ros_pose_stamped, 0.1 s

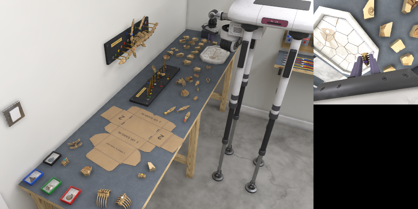R 488 -401 103, 0 -1 -100, 88 -47 0, 20. Base. Camera -130 1753 1062, 38 -71 -60, -89 -46 -1
pose: {position: {x: 0.4880, y: -0.4014, z: 0.1029}, orientation: {x: 0.857, y: 0.515, z: -0.003, w: 0.001}}
gripper: {position: 0.0203}
base: {forward: 0.0000, left: 0.0000, turn_left: 0.000}

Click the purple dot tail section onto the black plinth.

pose: {position: {x: 0.5115, y: -0.3407, z: 0.1119}, orientation: {x: 0.824, y: 0.567, z: -0.003, w: -0.003}}
gripper: {position: 0.0000}
